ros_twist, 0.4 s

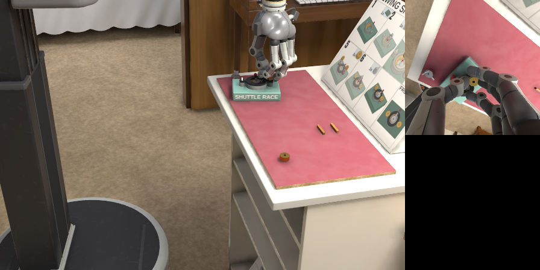R 601 -5 78, 0 0 -100, 64 -77 0, 16, tips 0 -18 175, 30 -4 167, 0 21 178, -30 -4 167. Base. Camera 386 -1414 717, 2 86 -51, 100 -2 -1

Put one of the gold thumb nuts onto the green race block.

twist: {linear: {x: 0.001, y: 0.005, z: 0.001}, angular: {x: 0.00, y: 0.01, z: -1.61}}
gripper: {position: 0.002}
thumb: {thumb_x: 0.000, thumb_y: -0.022, thumb_z: 0.009}
index: {index_x: 0.000, index_y: 0.000, index_z: 0.000}
middle: {middle_x: 0.000, middle_y: 0.000, middle_z: 0.000}
ring: {ring_x: 0.000, ring_y: 0.000, ring_z: 0.000}
cmd_vel: {linear: {x: 0.000, y: 0.000}, angular: {z: 0.000}}
